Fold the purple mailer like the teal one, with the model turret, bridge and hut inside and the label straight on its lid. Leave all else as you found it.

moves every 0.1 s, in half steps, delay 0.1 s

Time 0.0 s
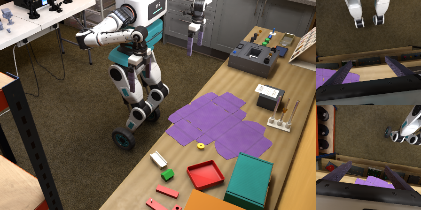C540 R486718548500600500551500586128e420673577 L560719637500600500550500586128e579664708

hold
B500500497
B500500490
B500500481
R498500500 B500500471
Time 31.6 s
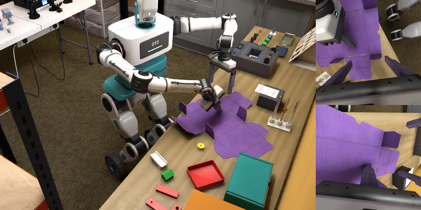C540 R592761551545583533568445549000e490688513 L592741575503600492442509581127e608682653

L510530497
L511526491
L513518485
L516506479
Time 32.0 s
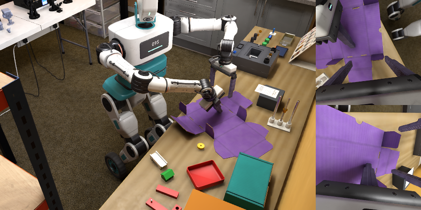C540 R592761551545583532568445549000e490688513 L594747574503600492442508581127e608685653

L522492472
R496520500 L526482468
L529482462
L531488457496500496500
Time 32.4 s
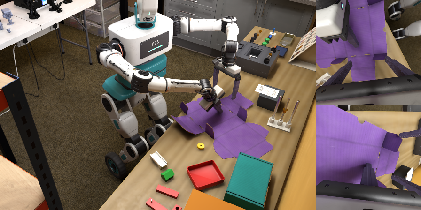C540 R592761550546583532568444548000e490688513 L598744569502600493442507581128e608684648

L533496455492500495500
L535502455489500493500
L535512457487498491500
L533520459487498491500
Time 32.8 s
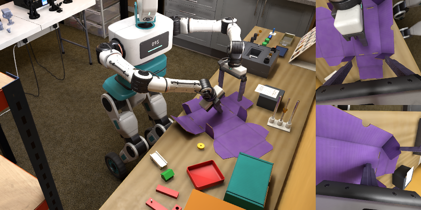C540 R592761550546583532568444548000e490688513 L604741559505599489442512581127e606683641

L529528464489500493500
L524528470491500493500
L515508485502500498500
L506486498510500505500
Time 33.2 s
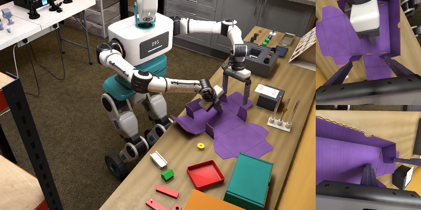C540 R592761550546583532567444548000e490688513 L608742554506599486442515580127e606684638

L513482483511500507500
L522494468511502509500
L525514466515502511500
L522524470517500511500
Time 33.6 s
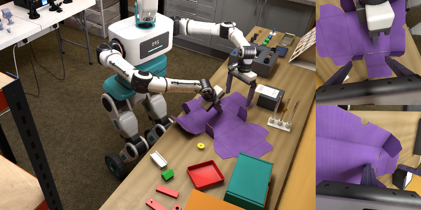C540 R592761550546583532568444548000e490688513 L611740550499600497442502582127e602682628

L513528483517500511500
L506528494515500509500
L502520498508500505500
hold
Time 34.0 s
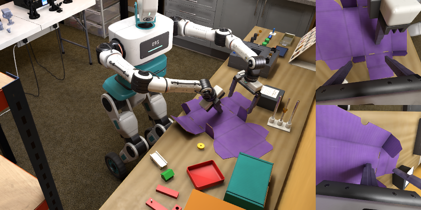C540 R592761550546583532568444548000e490688513 L613746547491599509443488581127e594685612

hold
hold
L496506506500502500500
L489508515
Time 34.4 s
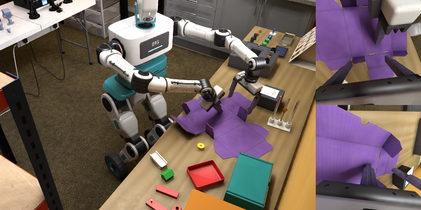C540 R592761550546583532568444548000e490688513 L613747547491599509443487581127e593685612

L484500523500502502500
L478490530504502504500
L477488536
L475492538508500505500
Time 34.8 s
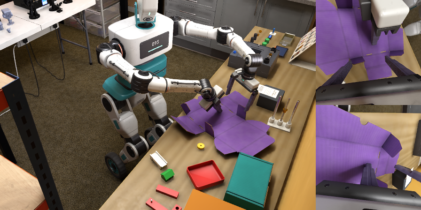C540 R592761551545583533567444549000e490688513 L610744551492599508444489582128e597684617

L473498540
L471504540509500507500
L471514542
L473522542
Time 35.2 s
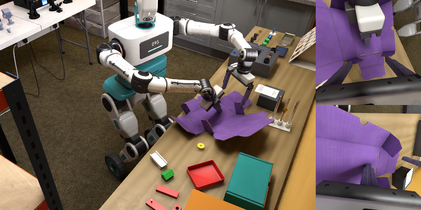C540 R592761551545583533567444549000e490688513 L605741558491599509444488582128e601683625

L475528538e510506523
L478532532508500505500
L488536521502500500500
L495536512498500496490
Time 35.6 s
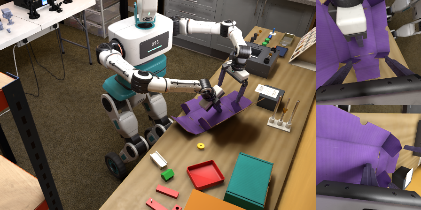C540 R592761551545583533567444549000e490689513 L601742564493600507444490582127e604683633

L498532504
L504530496511500507469
L505532492513500509500
L505532490508500505473
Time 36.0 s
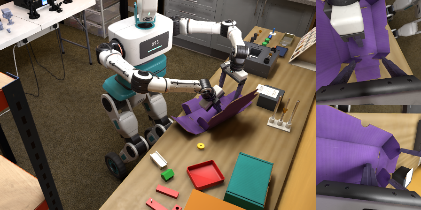C540 R592761551545583533567444549000e490689513 L601744564493600507444490582096e604684634

L507534489500500500500
L507534489494500496480
L507536489489500493500
L505532492487500491482
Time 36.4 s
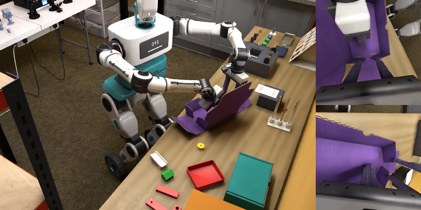C540 R592761551545583533567444549000e490689513 L602745562496600504443494582055e604684633

L505536492487500491500
R500516494 L505530492487500493489
R502494494498502502500 L505530492494500496500
R501468488498504504500 L505524492498500498489
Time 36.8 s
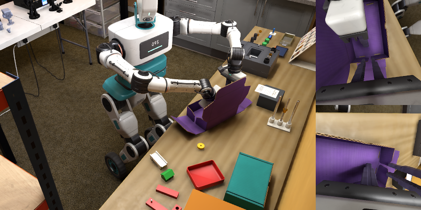C540 R592761551545583533568445549000e490689513 L603748560502600494443507582024e606686639

R482442479496504504500e481450491 L504526496
R457430469494502506500e460440481
R437436463495500508500e448444476
R427446462493500511500
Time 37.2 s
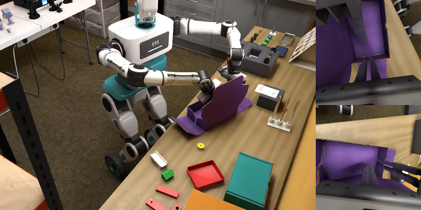C540 R585748546542586529571449549000e486680511 L603749559503600493443508582013e606686639

R417458460489500515500
R410470459483502519540
R404482457478502524540e456446497
R402488456476502526540e460446503
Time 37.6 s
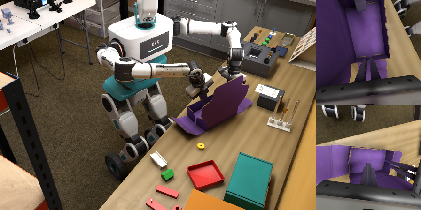C540 R567739537533592519576462552000e474669507 L603749559503600493443508582012e606686639

R400492456474502526540e462454505
R400494454476500526540e460460505 L502518500502500502500
R402496452480500522534
R406498447485500517500
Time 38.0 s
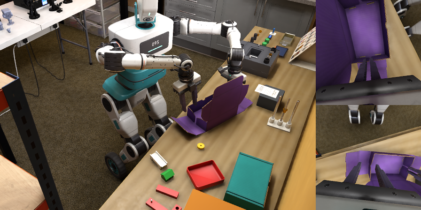C540 R545737528516599501581486556065e464659507 L603749559503600493443508582012e606686639

R411504443491500513500
R415506442495500510500
R422506448497500508500e431506491
R432504455496500506500e437504495
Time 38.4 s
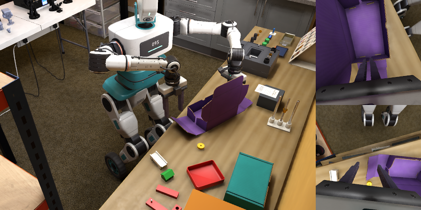C540 R523737515508600495582496557070e445658504 L603749559503600493443508582012e606686639

R445504462496500506500e450506496
R455504469e462508499
R476504482
hold
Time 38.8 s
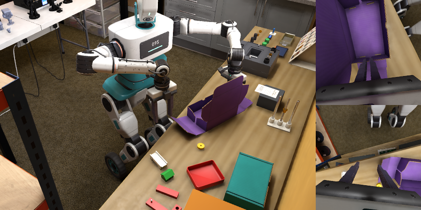C540 R514738509506600493582499557070e437660504 L603749559503600493443508582012e606686639

hold
hold
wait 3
R504502498
hold
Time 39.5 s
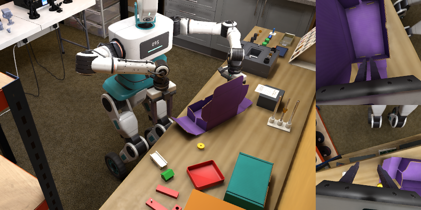C540 R514738509505600493582500557070e437660504 L603749559503600493443508582012e606686639

hold
hold
R504520494500498502500
R505540488500496502500
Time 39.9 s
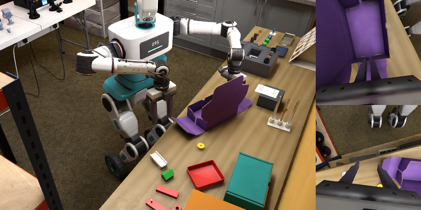C540 R514739508505600493582500557070e437661503 L603749559503600493443508582012e606686639

R505550486500496500500
R507548489
R516542501500498500500
R525530512
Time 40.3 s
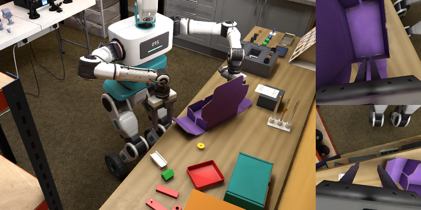C540 R515748506505600493581500559070e439664502 L603749559503600493443508582012e606686639

R532504520
R534476523e533478509
R536462527
R540460529
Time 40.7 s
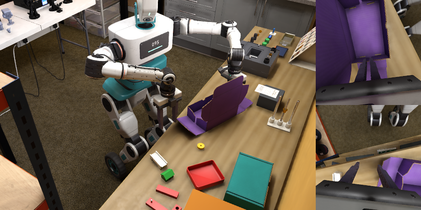C540 R521747511505600493581500559070e446663502 L603749559503600493443508582012e606686639

R544466529
R547470530
R549474532498500498500
R549478534496500496500
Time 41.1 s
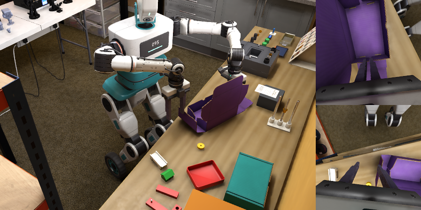C540 R531739518505600493581500559070e455659505 L603749559503600493443508582012e606686639

R551482536496500494500e540480519
R553490538497500490500e538484519
R555500538501500486500e529492514
R555510538505500484500
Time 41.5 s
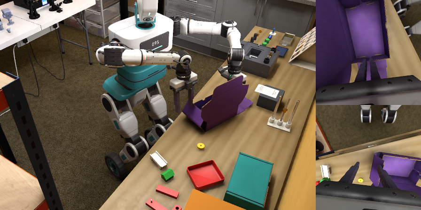C540 R542736526510599490581497559070e464655509 L603749559503600493443508582012e606686639

R551524534504500480500
R545536531504500476500
R532550520506502473500
R521556512506504473484
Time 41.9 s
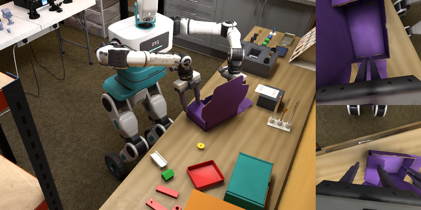C540 R553743533529595493579480558070e467658508 L604749559503600493443508582012e606686639

R514540505499502482500
R516522499489502493474
R520518494484504495500e532484520
R519526490482504495478
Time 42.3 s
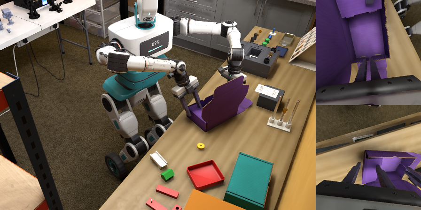C540 R556748534538592488578475557049e467660508 L604749559503600493443508582012e606686639

R515532487476504498500
R515538483472506502500
R512540479472506502500
R508534479472504500500
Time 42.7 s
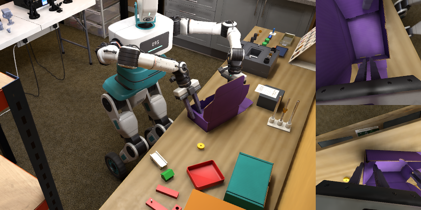C540 R559755531538587468580486558038e480659515 L604749559503600492443508582012e606686639

R507526483474502504500
R507520489479500508500
R506516494485500507500
R502514496492500507490
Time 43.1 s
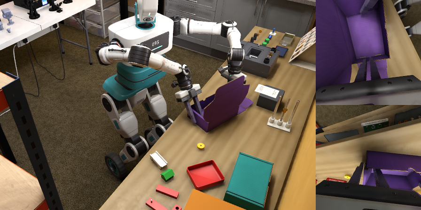C540 R560759529535582455580498559038e489660520 L604749559503600492443508582012e606686639

R498508494
R494502494500500502478
R489502491
R491502493500500500490
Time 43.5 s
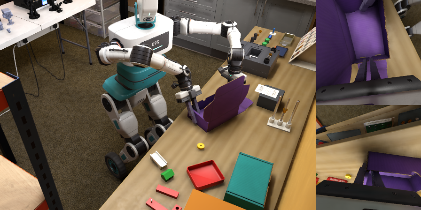C540 R559760528535582454580499560017e489661520 L604749559503600492443508582012e606686639

R491500491498502502491
R493500492500502502488
R496502494500502502500e498492502
R496504494
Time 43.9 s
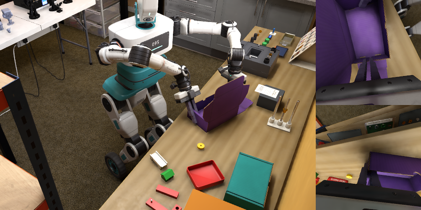C540 R558760527535582454580500560009e488660520 L604749559503600492443508582012e606686639

R498504496
hold
hold
L492490507
L485466511502500502500
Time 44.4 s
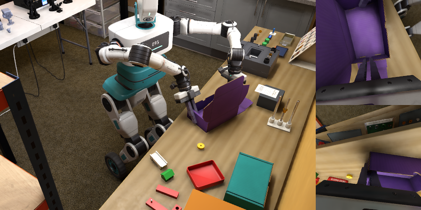C540 R558760527535582454580500560009e488660520 L603748559503600493443507582013e606685639

L477460508498514502500
L472472502494530504500
L470484500494536504500
L470490500494536502500
